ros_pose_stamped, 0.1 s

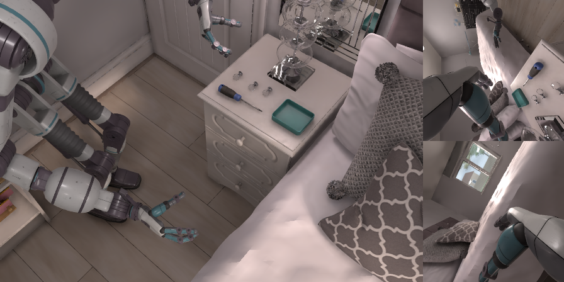R 521 -287 626, 86 51 4, 51 -85 -8, 119, tips 21 -14 152, 30 130 154, 6 130 155. L 550 304 907, 89 -5 -45, 11 99 10, 119, tips 21 14 152, 30 -130 154, 6 -130 154. Base. Camera 793 -895 2018, -15 55 -82, 97 23 -3
right_pose: {position: {x: 0.5207, y: -0.2866, z: 0.6260}, orientation: {x: -0.675, y: -0.156, z: -0.687, w: 0.221}}
right_gripper: {position: 0.1190}
right_thumb: {thumb_x: 0.0213, thumb_y: -0.0136, thumb_z: 0.1519}
right_index: {index_x: 0.0299, index_y: 0.1296, index_z: 0.1536}
right_middle: {middle_x: 0.0057, middle_y: 0.1302, middle_z: 0.1545}
left_pose: {position: {x: 0.5504, y: 0.3044, z: 0.9070}, orientation: {x: 0.073, y: 0.847, z: 0.015, w: 0.526}}
left_gripper: {position: 0.1190}
left_thumb: {thumb_x: 0.0214, thumb_y: 0.0135, thumb_z: 0.1519}
left_index: {index_x: 0.0299, index_y: -0.1296, index_z: 0.1536}
left_middle: {middle_x: 0.0058, middle_y: -0.1301, middle_z: 0.1545}
base: {forward: 0.0000, left: 0.0000, turn_left: 0.000}

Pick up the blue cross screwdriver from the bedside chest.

left_pose: {position: {x: 0.5514, y: 0.3042, z: 0.9075}, orientation: {x: 0.063, y: 0.848, z: 0.011, w: 0.526}}
base: {forward: 0.0000, left: -0.0001, turn_left: 0.000}
